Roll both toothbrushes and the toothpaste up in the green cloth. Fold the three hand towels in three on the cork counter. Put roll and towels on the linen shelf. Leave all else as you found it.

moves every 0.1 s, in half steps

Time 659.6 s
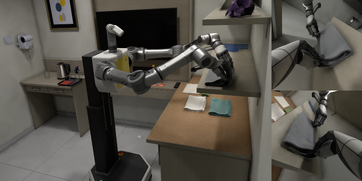C521 R616612563554584496551471581002t519551633i525570635m507568636r489563631e497604553 L639612619542584465521528593000t519450633i525432636m506435635r489440631e577607725

R500506502t503527485 Lt503474486
Rt503527485 L496498504t503474486
Rt503528485 Lt503474486
Rt503528485 Lt503474486
Rt503528485 Lt503474486
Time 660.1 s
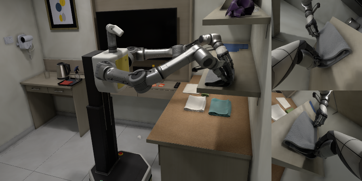C521 R617614563551586496552473581002t519551633i525570635m507568636r489563631e498604554 L640614619540585467521527594000t519450633i525432636m506435635r489440631e577607724

Rt503528485 Lt503474486
Rt503528485 L496500502t503474486
Rt503528485 Lt503474486
Rt503528485 Lt503474486
Rt503528485 Lt503474486
Rt503528485 Lt503474486
Rt503528485 Lt503474486
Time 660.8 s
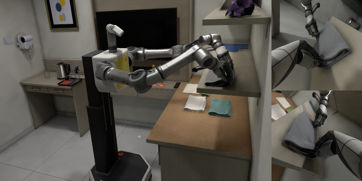C521 R617614562551586496552473581002t519551633i525570635m507568636r489563631e498604554 L640614619540586467521527594000t519450633i525432636m506435635r489440631e577607724

R496500502502500502500t503528485 L496500504500500502500t503474486
R496502502502500504500t503528485 L496502504500500504500t503474486
R496506504503498508500t503528485 L496504504503500508500t503474486
R496508504503498510500t503528485 L494508504505502510500t503474486
R496508504503498512500t503528485 L494510504505502512500t503474486
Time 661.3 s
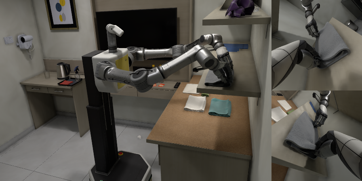C521 R617615563547588499552473581002t519551633i525570635m507568636r489563631e500603555 L639615619535588468520526594000t519450633i525432636m506435635r489440631e577607723

R496508502503500510500t503528485 L494510504505502510500t503474486
R496506502503500508500t503528485 L494508504505502508500t503474486
R496506502502498506500t503528485 L494506504504500506500t503474486
R496502504500498504500t503528485 Lt503474486
R498500504t503528485 Lt503474486
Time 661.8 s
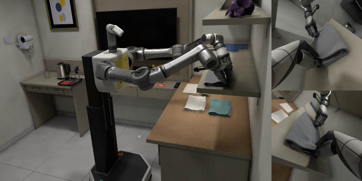C521 R616617563541591501553475581002t519551633i525570635m507568636r489563631e503602558 L638617620530591471519525595000t519450633i525432636m506436635r489440631e577605721

Rt503528485 Lt503474486
Rt503528485 Lt503474486
R496498502t503528485 L496498502t503474486
Rt503528485 Lt503474486
Rt503528485 Lt503474486
Rt503528485 L498500504t503474486
Rt503527485 Lt503474486
